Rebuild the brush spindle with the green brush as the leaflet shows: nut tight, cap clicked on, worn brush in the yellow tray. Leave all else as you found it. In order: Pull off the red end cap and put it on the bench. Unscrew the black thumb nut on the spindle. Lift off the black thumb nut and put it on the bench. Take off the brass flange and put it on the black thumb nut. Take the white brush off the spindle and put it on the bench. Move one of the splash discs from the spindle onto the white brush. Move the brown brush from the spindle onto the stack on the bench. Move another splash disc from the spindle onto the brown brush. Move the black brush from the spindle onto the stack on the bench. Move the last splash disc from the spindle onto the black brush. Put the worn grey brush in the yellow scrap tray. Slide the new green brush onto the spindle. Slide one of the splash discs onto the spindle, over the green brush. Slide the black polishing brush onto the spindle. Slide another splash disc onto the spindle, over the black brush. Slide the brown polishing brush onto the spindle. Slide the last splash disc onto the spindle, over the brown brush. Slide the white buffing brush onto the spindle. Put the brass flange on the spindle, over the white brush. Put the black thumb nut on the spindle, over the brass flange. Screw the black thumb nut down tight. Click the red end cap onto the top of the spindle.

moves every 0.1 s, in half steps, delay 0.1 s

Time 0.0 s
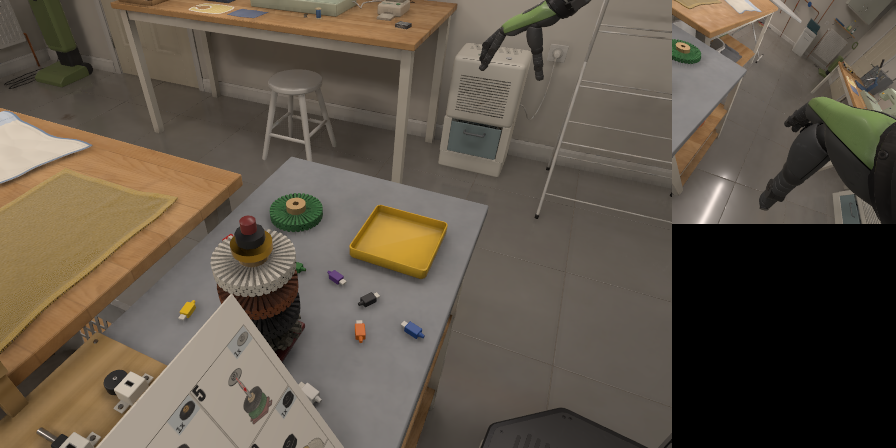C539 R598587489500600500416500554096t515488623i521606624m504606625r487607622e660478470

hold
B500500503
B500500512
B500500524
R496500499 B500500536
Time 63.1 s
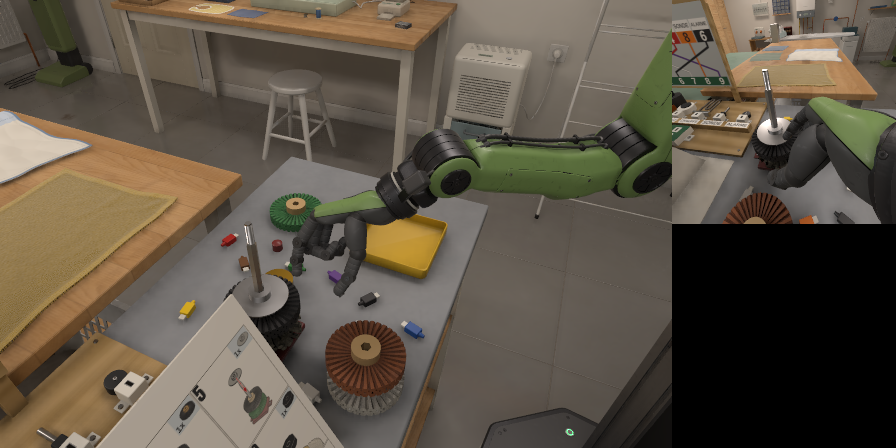C539 R496607362465579450416498554034t515513624i515580626m506543573r490540565e606580390

R433494516
R446506485502498501500
R459520466502494501500
R470530466500492500500
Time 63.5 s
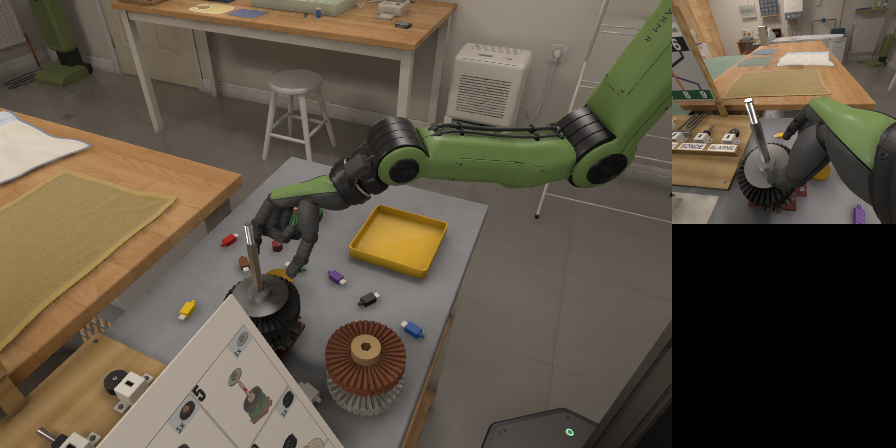C539 R482606366463579452419498559034t515513624i515580626m506543574r490540566e592577390

R484532479
R496528494
R500516500
hold
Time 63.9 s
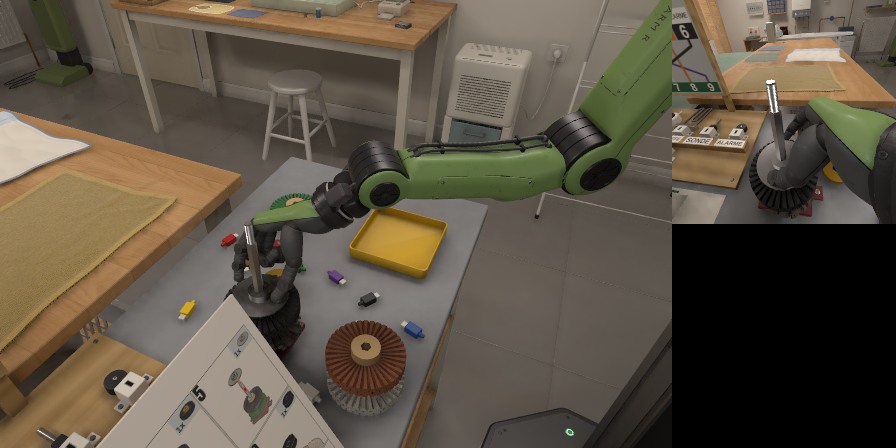C539 R477612361465579450417498556034t515513624i515580626m506543574r490540566e588576385

hold
hold
R500502500t500505500i500495500
R500504500
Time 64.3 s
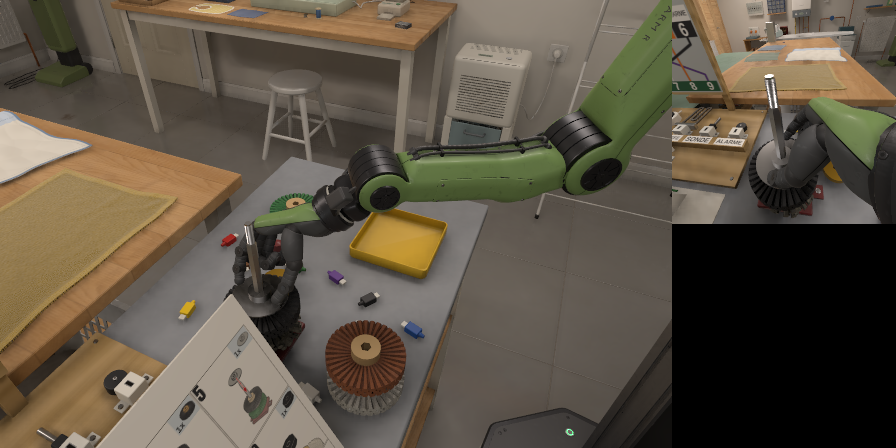C539 R477613361464579450417498556033t515513625i515580626m506543574r490540566e588576385

R500502500502498501500t500505500i500495500
Rt500504500i500494500
R500502500500500500500t500504500i500494500
Rt500504500i500494500
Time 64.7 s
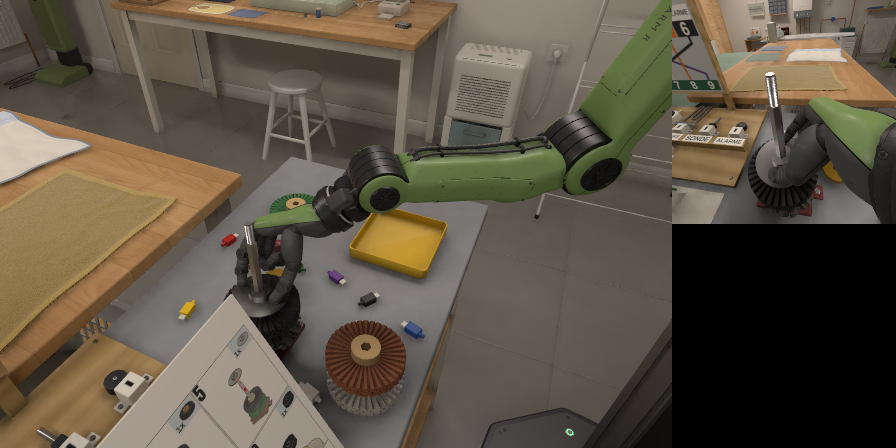C539 R477613361465580451417497555026t516518625i515574626m506543574r490540566e588576385

Rt499504500i500494500
Rt499505500i500494500
Rt499505500i500493500
Rt499506499i500498499
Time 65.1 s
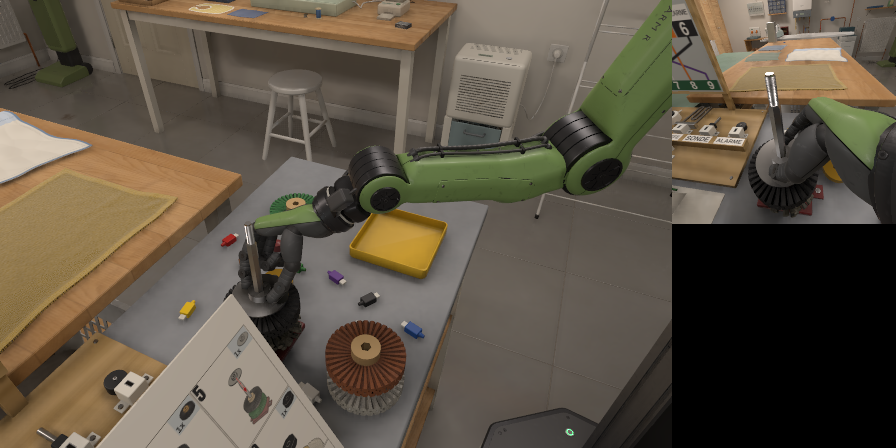C539 R478613361465579451417497555018t516523625i515567626m506543574r490540566e588576385

Rt499502499i500496499
Rt499506499i501491498m500500499
Rt499509498i501487497m500500497r500500497
Rt500513497i502485496
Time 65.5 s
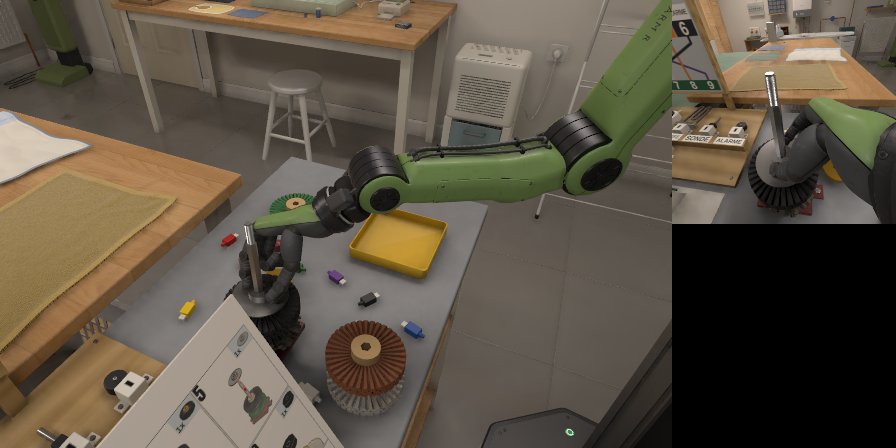C539 R477613361465579451417497555016t516524625i515566626m506543574r490540566e588576385

R500500500m500500497r500500497
R500498500m500500497r500500497
R500494500t499508498i501489497m500500497
R500482500t499505499i501492498m500500497r500500497
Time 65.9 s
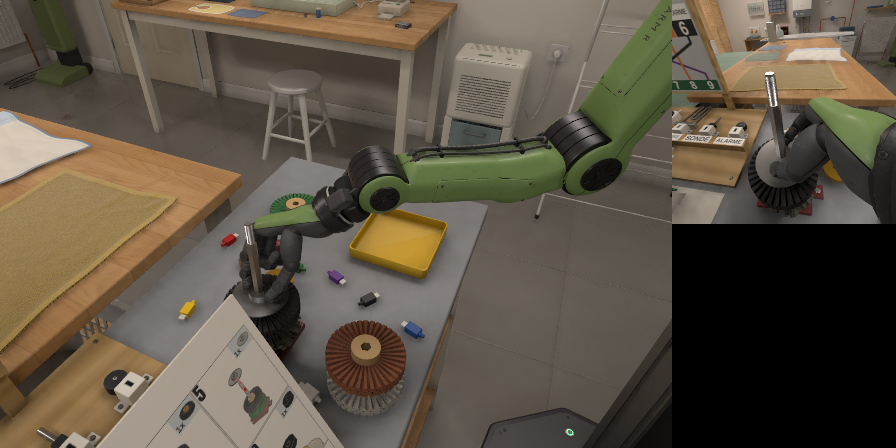C539 R477613361465579451417497555015t516525624i515566626m506544570r490540561e588576385

R500466500m500500497r500501498
R500442500500502500500t500506499
R501420498t500507499r500501499
R503408499500502500500t500509499i501491498m500501499
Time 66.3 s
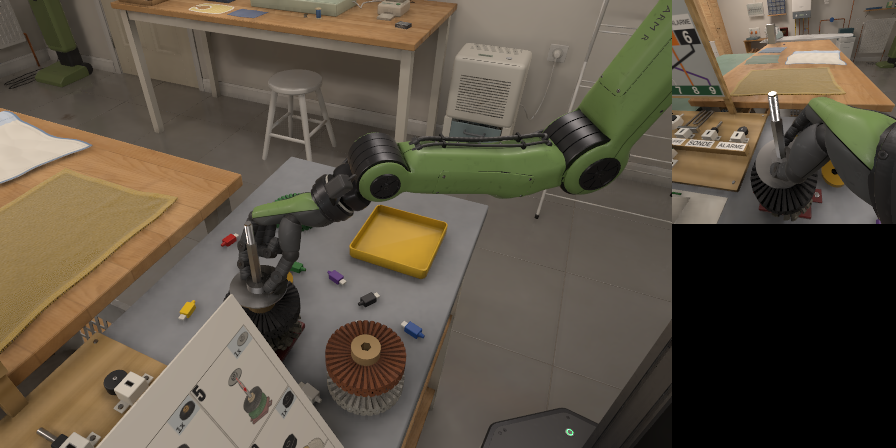C539 R477604361464579451417497556016t515523624i515565626m507544566r490541559e587576386

R503408499500502500500t501510498i502490497m500501499r500501499
R501410498500502500500t501511498i502488497m500501498r500501498
R501412498500502500500t501511497i502487496
R503428497t501513497i502486496m500500498r500501498
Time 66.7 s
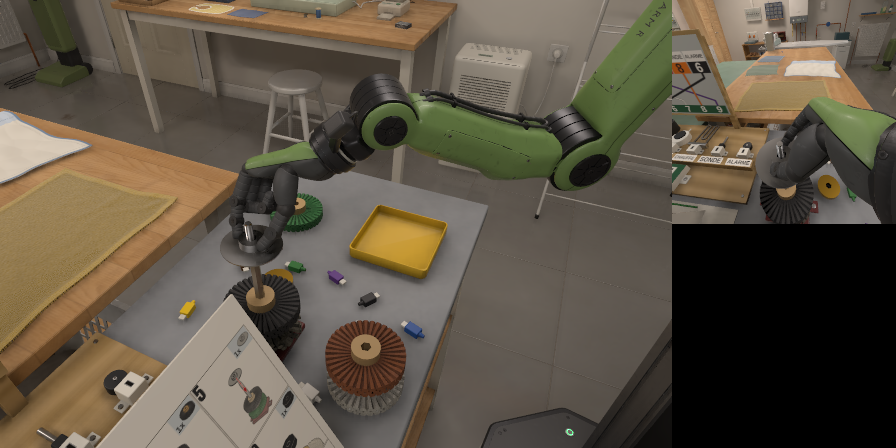C539 R477587361463579452418497557016t515524625i515565626m507545565r490542558e584575386

R506448494
R526470486500496500500t501509498i501491498
R551486476500492500500t501506499i501493499r500500501
R578508464500488500500m500500502r500499502
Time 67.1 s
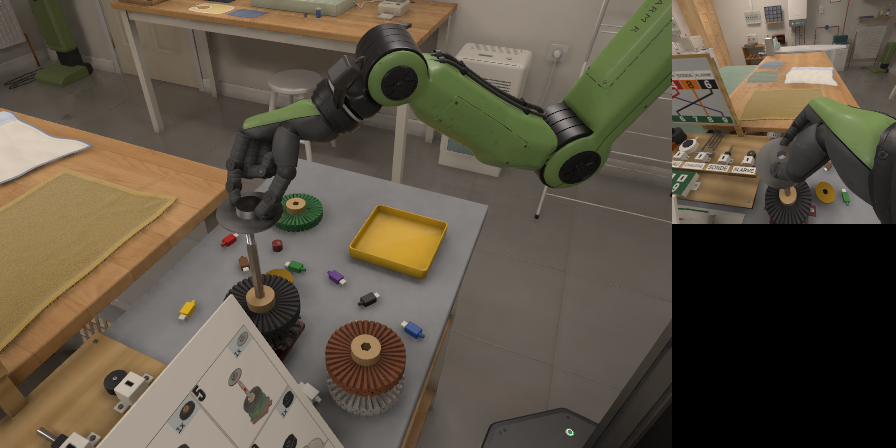C539 R480575360463579452418497557016t515524624i515565626m507545563r490543556e582574385

R597524454500484500500i501493498
R602542451500482500500t501507499i501492498m500500503r500499502
R593554452500482500500t501509498i501491497m500500501r500500501
R575570461498486499500t501508498i501492498
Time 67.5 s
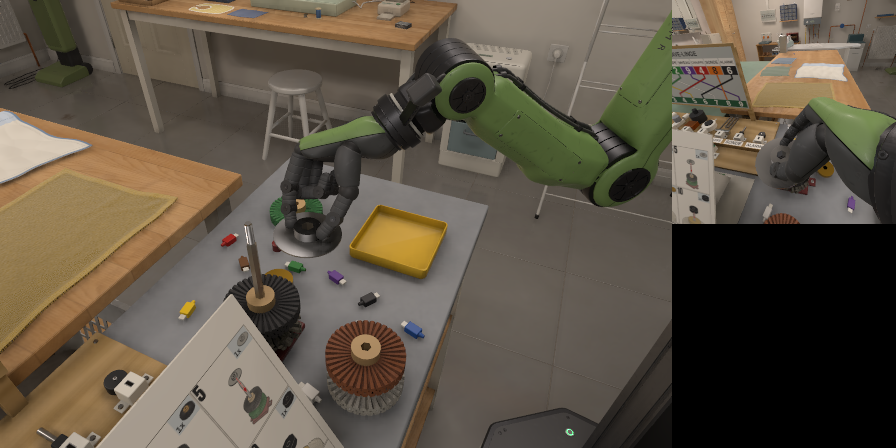C539 R499580352469579448412497548016t516523625i515565626m507545565r490542558e599579381

R555582471498492499500t501507499i500493499
R537590479500494500500m500500501
R524590485
R516586491
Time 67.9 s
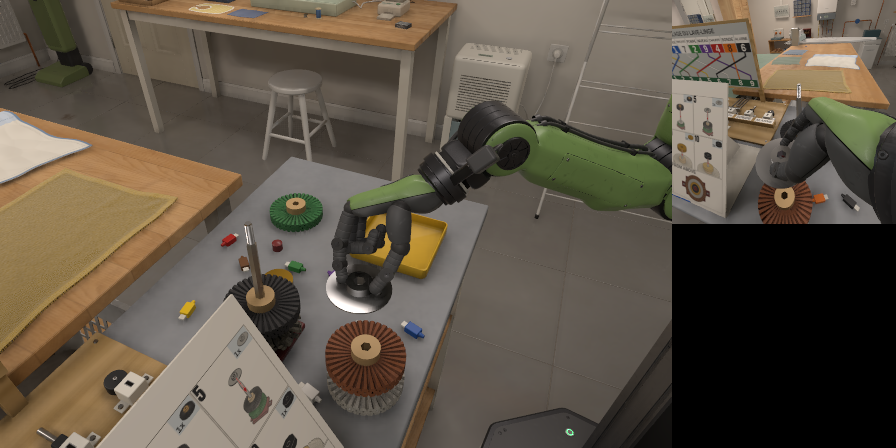C539 R512596345473579446409497541016t516524625i515566626m507544566r490542559e617581376

R510582495
R505574498
R502566501i501492498
R500546500t501509498i502491497
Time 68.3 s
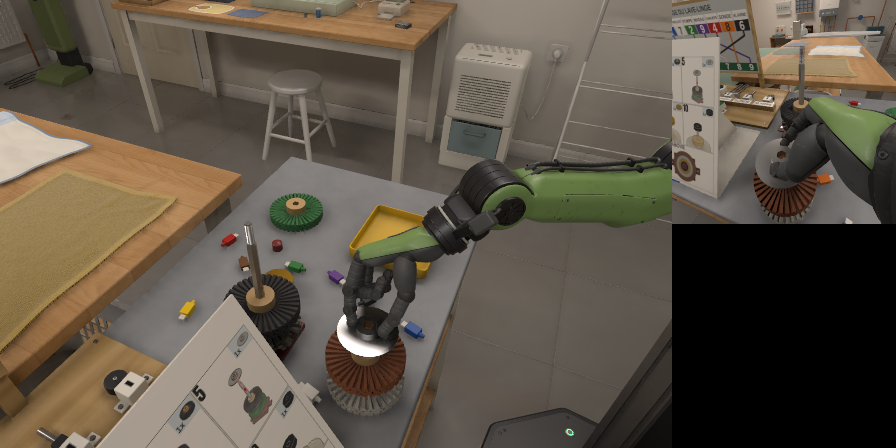C539 R514614344473579446409497541016t516524625i515566626m507544566r490542559e622580376

R499526502t500507499i501493498
R499510502
Rt501507499
Rr500500501
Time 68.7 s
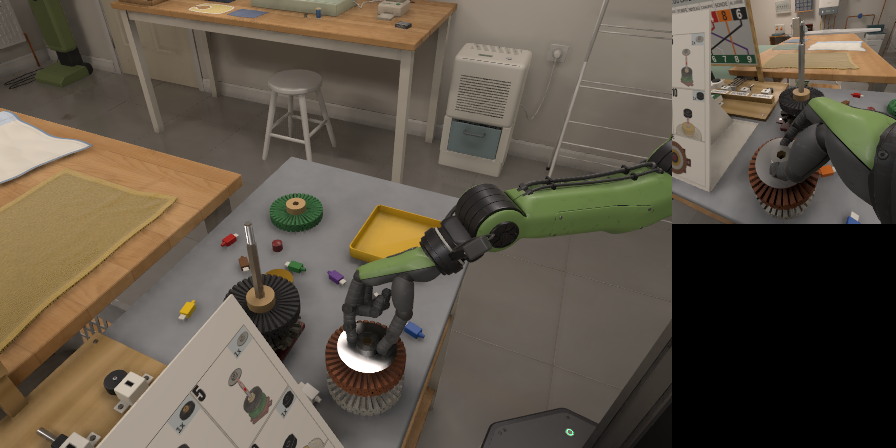C539 R514621344473579446409497541016t516524625i515565626m507544567r490542559e622580376

hold
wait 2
R500500500t500503499i501496499
R500498500t499500500i500499500
Rt500498500i500502500
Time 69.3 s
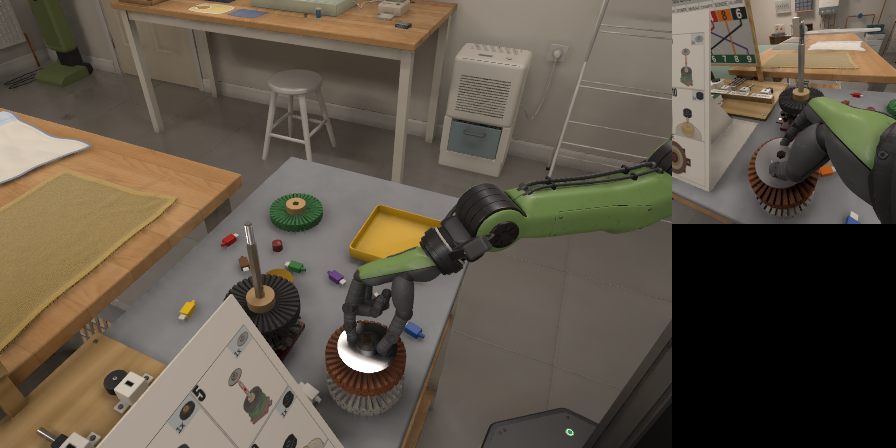C539 R514621344473579446409497541016t517524625i515566626m507544567r490542560e622580376

R500494500t500497500i499503500
R500484500t501496500i500504500
R499474502t500493500i500509500m500500502r500499501
R491464507500502500500t499491500i500512500r500499504
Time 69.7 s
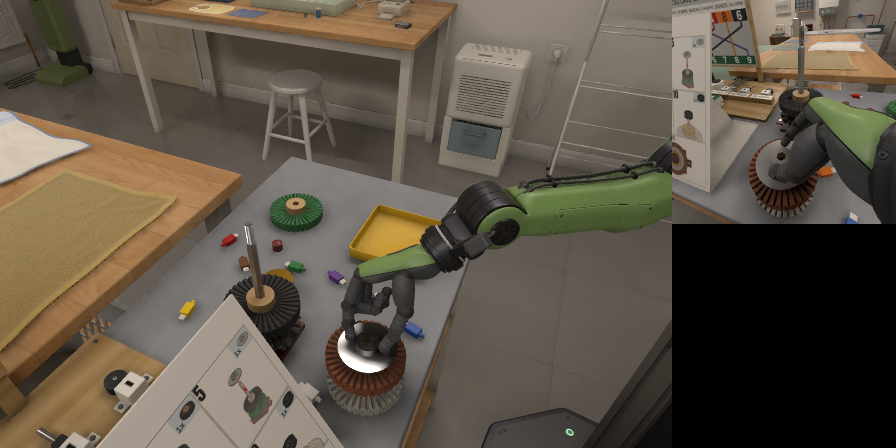C539 R514619344473579446409497541023t517519625i515570626m507544567r490542560e622580376

R480458520500504500500t499495499i500510499m500499505r500499505
R457462544500510500500i500505499m500499505r500499504
R436472566500516500500t499500500m499499505r500499503
R420480582500520500500
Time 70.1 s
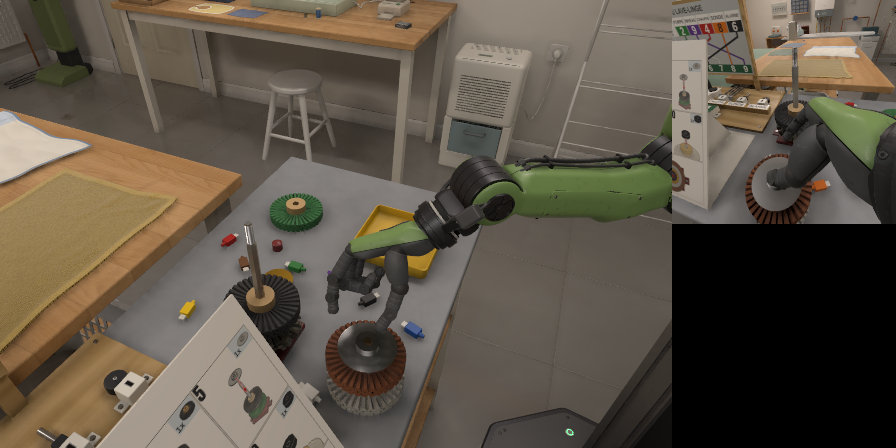C539 R510611349471579447410497544034t516513624i515580625m507543572r490541564e618581380

R414486586500522500500
R414490574500518500500
R418494552500514500500
R431502516
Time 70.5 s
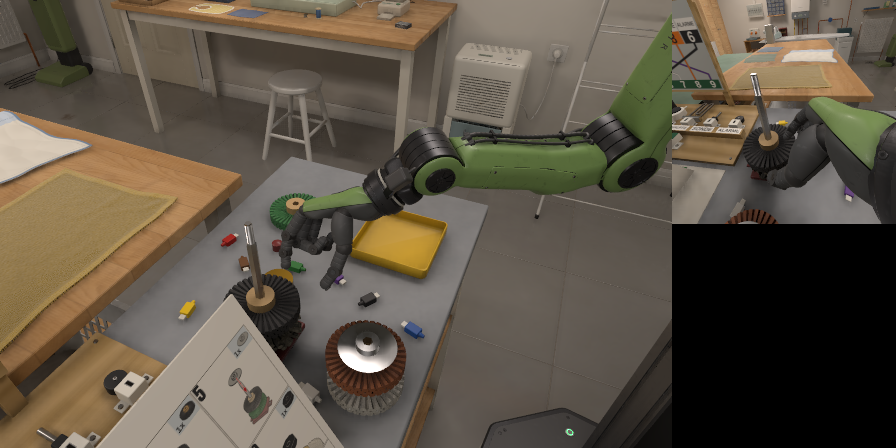C539 R492608365464579451417497556034t515513625i515581625m506543574r490540566e602579391

R446510485502498501500
R458522468502494501500
R470530466500494500500
R485532478500496500500
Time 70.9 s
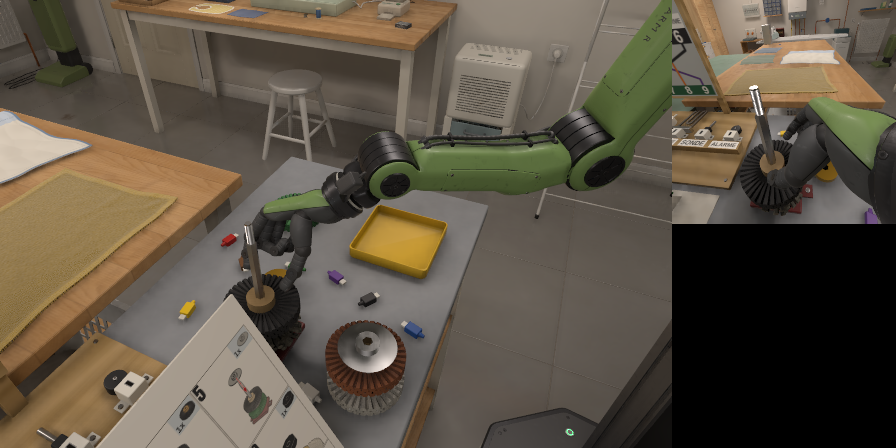C539 R479611364463579451418497557034t515513625i515581625m506543574r490540566e590577388

R496528494
R500516500
R502506501
hold
